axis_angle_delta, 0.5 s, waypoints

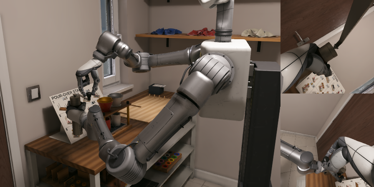R 585 128 1256, -1 -3 -100, 76 64 -3, 9, tips 16 32 134, 17 67 135, 7 49 68, -11 47 60. L 715 2 1163, 34 -93 17, -93 -35 -9, 0, tips 19 -44 121, 22 -46 100, 6 -36 94, -10 -34 86. Base. Camera 35 1105 1564, 30 -91 -27, -95 -31 -1

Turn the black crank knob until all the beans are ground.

right position: 3.7 3.7 0.0; rotation: 0.80 -0.60 0.01 0.7; gripper: 0.0; thumb: 0.0 1.7 -0.5; index: 0.3 -1.7 -0.6; middle: 0.0 0.0 0.1; ring: 0.0 -0.1 0.0
left position: 0.0 -0.2 0.0; rotation: 0.81 -0.16 0.56 0.6; thumb: 0.9 -4.2 -2.2; index: -0.2 -0.1 -4.4; middle: -0.1 -0.8 -3.6; ring: 0.2 -0.9 -3.4
base: 0.0 0.0 0.0
